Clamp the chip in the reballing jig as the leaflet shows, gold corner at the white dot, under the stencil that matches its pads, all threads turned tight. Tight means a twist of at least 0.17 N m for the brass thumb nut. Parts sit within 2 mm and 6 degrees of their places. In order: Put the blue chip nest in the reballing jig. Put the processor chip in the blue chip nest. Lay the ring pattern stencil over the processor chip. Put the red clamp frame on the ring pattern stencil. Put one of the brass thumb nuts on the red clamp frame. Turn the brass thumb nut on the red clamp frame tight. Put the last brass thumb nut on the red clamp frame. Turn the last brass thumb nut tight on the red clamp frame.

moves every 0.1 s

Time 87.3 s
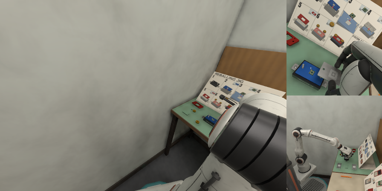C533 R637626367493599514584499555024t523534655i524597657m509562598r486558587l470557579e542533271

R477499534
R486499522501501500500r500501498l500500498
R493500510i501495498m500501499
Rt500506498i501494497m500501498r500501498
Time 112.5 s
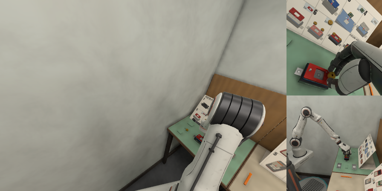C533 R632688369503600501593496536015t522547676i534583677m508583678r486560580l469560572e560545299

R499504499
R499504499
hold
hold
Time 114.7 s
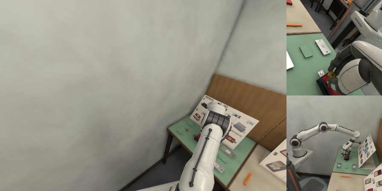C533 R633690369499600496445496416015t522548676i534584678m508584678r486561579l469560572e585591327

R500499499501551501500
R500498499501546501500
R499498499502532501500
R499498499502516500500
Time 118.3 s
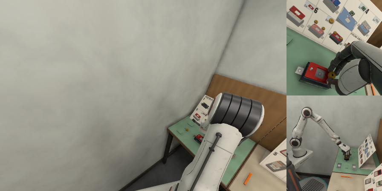C533 R632690369503600501593497536016t522547676i534584678m509584677r486557590l470556581e561546300

R499499500500507499500t500509498i499495499r500500496l501501496
R500499500500520499500t500506498m500495498r500500496
R500499501500532500500t501507498r500501496l500501497
R501499501500543500500t501510497m500495498r500501496l500501497
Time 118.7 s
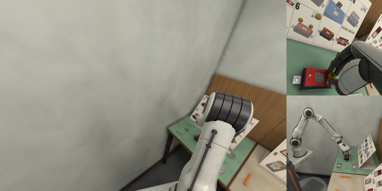C533 R633690369504600501600496509016t521546676i534583678m509584678r486557586l470557577e560548305

R500499501499549500500t502513496i499495498m500494497r500501496l500501497
R500499501499551500500r499501496l500501497
R500499501499552500500t502514496i499495498m500493497
R500499501499553500500m500493498r499502498l500501498
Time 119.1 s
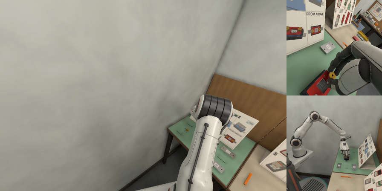C533 R633690369504600498571496429015t521547676i534583677m509584677r486558581l469558573e563559319

R501499501499554501500
R502499501500554501500
R502499501500554501500t503513497r500502499
R502499500500554501500
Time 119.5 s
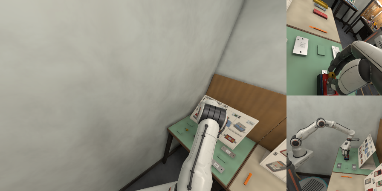C533 R633690369501600496496496400015t521548676i534584678m509585678r486560580l469559572e575579328

R502499500501553501500
R502499499501554500500
R502499499501553500500t502511497i498492498m499491496
R502499499501551500500
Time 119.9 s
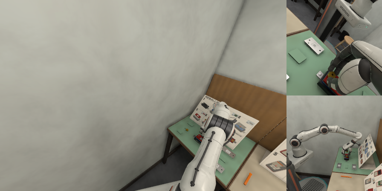C533 R633690369498600496424496435015t522548676i534585678m509585678r486561580l469559572e588594326

R501499498502547500500t501508498i499494498m500493497
R501499498502533501500t500503499i500498499m500498499
R501498499502518501500t499500500i500501500m500501501
R501498499502507500500t500499500i500502500m500502501
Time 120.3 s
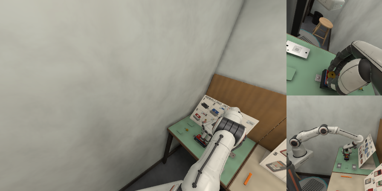C533 R633690369496600497404496472018t522547676i534586678m509586679r486561580l469559572e594592320

R500499499502499500500t500498500i500502500m500502500
R500499500501486500500t500497500i500502500m500502500
R499499500501473500500i500502500m500503500
R499500500500460499500t500499500m500502500
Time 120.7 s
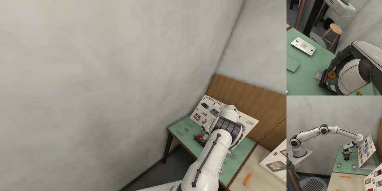C533 R633690369496600499412496453023t521545676i534588678m509589679r486561580l469559572e592593322

R498499501499450499500t500501500
R497499501499447500500m500500499
R498499500499446499500t501500500i500501500m500501499r500499502l500499502
R498499499499445499500t500499500
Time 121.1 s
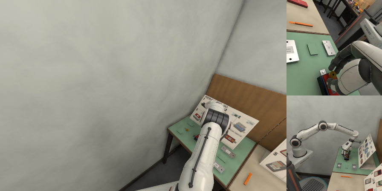C533 R633690369499600498482498402023t522545676i534589678m509590678r486560581l469558573e581586328

R497497500499446499500r500499502l500499502
R498497499499446498500r501497504l500500504
R498497499499447498500t500499500r500496505l501499505
R497498498499447499500r500499508l501499503
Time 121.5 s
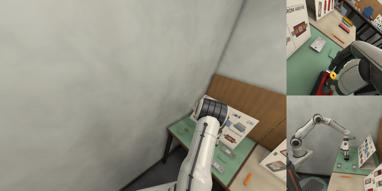C533 R633690370502600497560497420025t522544676i534590678m509591678r486556586l469557578e568567324

R498498498500448499500r499500506l502497505
R498498498500449499500r500501505l501499505
R498498498500448499500r500500503l501499505
R497498498501451499500r500500502
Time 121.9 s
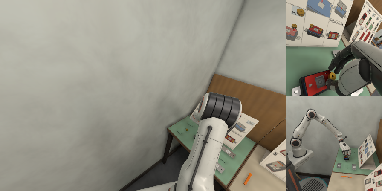C533 R633690370503600498597496477026t522543676i534590678m509591678r486557592l470556583e561552311

R497498497501454500500
R497499497501462500500t499499501i500495500m500495500r500500501l500500501
R497500497501476501500
R497500498501488501500t500499500i499494500m500495500
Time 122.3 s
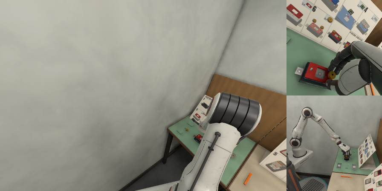C533 R632690369503600500595497532024t521542677i534586678m509587678r486557594l470555585e561546302

Ri499499500m500495500
R499499499501499500500t500505499i499498499m500498499l500500499
Rt501510498i499495498m500496498r500500497l500501497
Rt501515497i499492498m500494497r500500496l501501496
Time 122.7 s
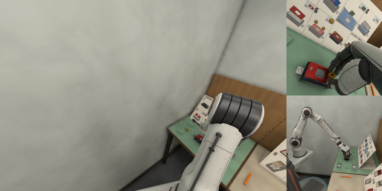C533 R632690369503600501593497536017t522547676i534585678m509585678r486557592l470556583e561546300

Rt501513497i499492498m500494497r500500496l501501496
R500499500500507499500i499491498m499493497r500500496l501501496
R500498501500520499500t501512497m499492497r500500496
R501498501500533500500r500500496l501501497
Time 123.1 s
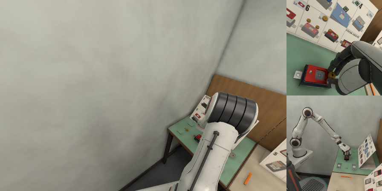C533 R633690369504600501599496516015t521547676i534583678m508584678r486557587l470557578e561547303

R501499501500543500500t502513496m500494497r500501496l500501497
R500499501499549500500i498494498r500501496l500501497
R500499501499551500500
R501499501499552500500m500495498r499501497l500501497
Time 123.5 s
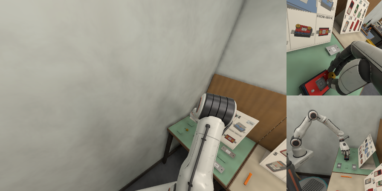C533 R633690369503600499583497444015t520547676i533583678m509584677r486558583l470558575e562556315

R501499501499552500500
R501499501499553500500
R501499501499554501500r500502498
R502499501500554501500
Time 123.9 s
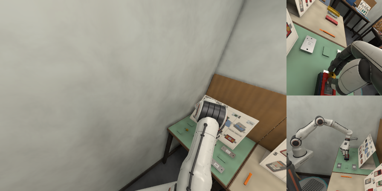C533 R633690369502600496516496401015t520548676i533584678m509585678r486559580l469559573e571573327

R502499500501554501500
R502499499501553501500
R502499499501553501500
R502499499501554500500
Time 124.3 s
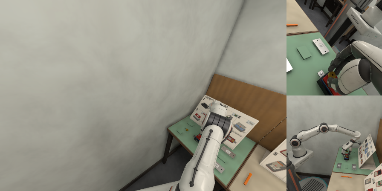C533 R633690369499600496439496421015t521549676i533585679m509585678r486560580l469559573e585592328

R501498499501552500500
R501498498502547501500t502509498i499493498m500494498r499501499
R501498498502533501500t501503499i500498499m500498499r500501500
R500498499502517500500t499500500i500501500m500501500r500499500
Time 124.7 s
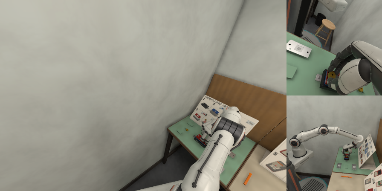C533 R633690369497600497405496469016t521548676i534585679m509586678r486561580l469559573e593593321

R500498500502507500500t500499500i500502500m500502500r500499500
R500498499502500500500t500498500i499502500m500502500
R500499499501486500500t500498500i499502500m500502500
R500499500500472500500t500497500i500502500m500503500
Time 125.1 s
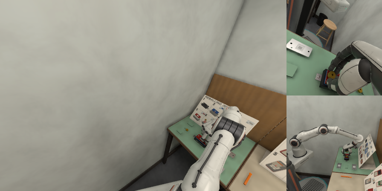C533 R633690369497600499409496458022t521545676i533588679m509588678r486559580l469559573e593592320

R499500501500460500500t500499500i500502500
R498500501500451499500
R497499500499446499500t500501500
R497498500498445499500t501500500i500502499r500500505l500499502
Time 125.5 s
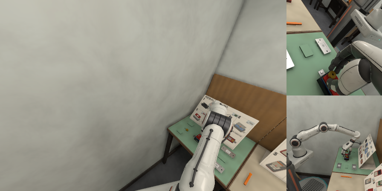C533 R633690369498600498462498408024t521545676i533590679m509590678r486559580l469559573e584590327

R498498500498446499500t500499500i500501499r500499505l501497508
R498498500499445499500r500498510l500498505
R498498499499446499500l500499503
R497498498499446499500t500499500r500499506l500500502
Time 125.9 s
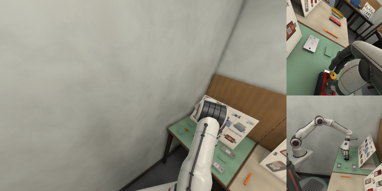C533 R633690370501600497542497409026t521544676i533591678m509590678r486557590l469556579e571572326

R497498498500447499500
R498497498500448499500i500499500r500500503l501500502
R498497498500449499500l501500502
R498498498501449499500l500500502
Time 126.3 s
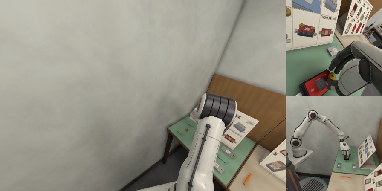C533 R633690370502600498591497458026t521543676i533590678m509590678r486557593l470556581e562555315

R498499498501451499500l500500503
R497499498501454499500
R497499498501462500500t500499500i500496500m500494499l501499502
R497499497501476501500
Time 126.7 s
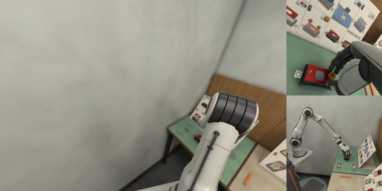C533 R632690369503600500596497529024t521542676i533588678m509587678r486557594l470556584e561547303

R498499498501488500500i500496500m500495500
R499499499i500496500m500501500
R499500499501499500500t500499500i500495500m500501500
Rt501502500i500499499m500498499
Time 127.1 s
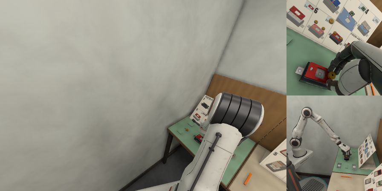C533 R632690369503600501593496536023t521542676i534585678m509587678r486557594l470555585e561546301

Rt501506499i499498499m500495499r500500497l500501498
Rt501512498i499496498m500493498r500500496l501500496
Rt501513497i499494498m499493497r500500496l501501496
Rt501510497i499494498r500500496l501501496
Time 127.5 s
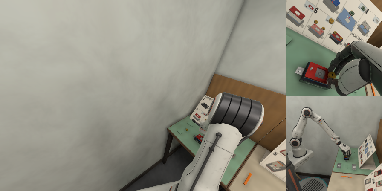C533 R632690369503600502593496536016t522547675i533584678m509584677r486557590l470556581e561546300

R499499499500502500500t501510497i499493498m499492497r500500496l501501496
R500498500500514500500r500500496
R500498501500528500500t500508498m500493498r500501496l500501497
R500498501500539499500t500507498i499496499m500495498r499501496l500501497
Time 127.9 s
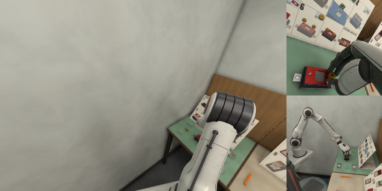C533 R633690369503600501600496507016t521546676i533583677m508583678r487557585l470558576e560548304

R500498501499547499500t501510498i499495499m500494498r499501496l500501497
R500499501499551500500t501513497r499501497l500501497
R500499501499551501500r500502497
R500499501499552501500t502515496i499494498m500493497l500501498
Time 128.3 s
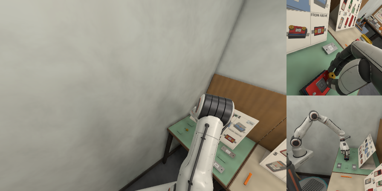C533 R633690369504600499582497443015t521546676i533583678m508583678r486558581l469559573e563558317

R501499501499554500500t502514496m500492497r500502499
R501499501499554500500
R501499501500554501500r499502499
R502499501500553501500
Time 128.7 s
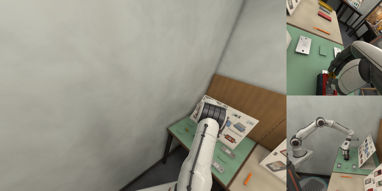C533 R633690369502600496514496401015t521547676i534583678m509584678r486560580l469559572e573577328

R502499500501553501500
R502499500501553500500
R502499500501553500500
R502499499502552500500
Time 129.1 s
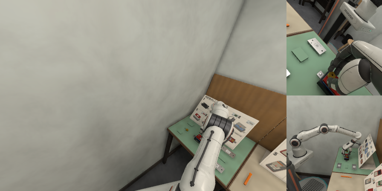C533 R633690369499600496437496422015t522548676i534584678m509584679r485561579l469559572e587593327

R502499499502550500500t502511497
R501499499502539501500t501505499i499496499m500495498
R501498499502524501500t499500500i499500500m500500501
R501498499502511500500t499499500i500501500m500501500
